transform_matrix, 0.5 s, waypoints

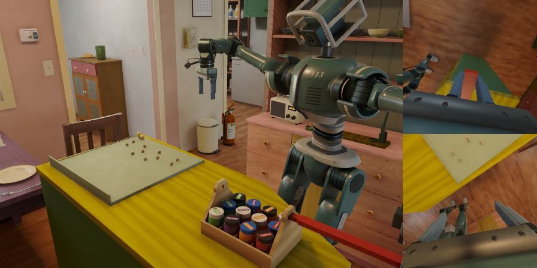R 399 -310 302, 0 0 -100, 0 -100 0, 110. L 392 651 134, 0 -1 -100, 92 39 0, 27. Base. Camera 1006 955 624, -39 -85 -34, -91 42 -1
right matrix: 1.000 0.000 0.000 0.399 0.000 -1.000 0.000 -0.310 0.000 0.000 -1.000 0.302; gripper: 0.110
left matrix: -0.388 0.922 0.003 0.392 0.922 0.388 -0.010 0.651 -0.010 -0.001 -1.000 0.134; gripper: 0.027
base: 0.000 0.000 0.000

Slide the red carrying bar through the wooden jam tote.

right matrix: 1.000 0.000 0.001 0.399 0.000 -1.000 0.000 -0.310 0.001 0.000 -1.000 0.301
left matrix: -0.387 0.922 0.004 0.469 0.922 0.387 -0.012 0.466 -0.013 -0.001 -1.000 0.134; gripper: 0.016
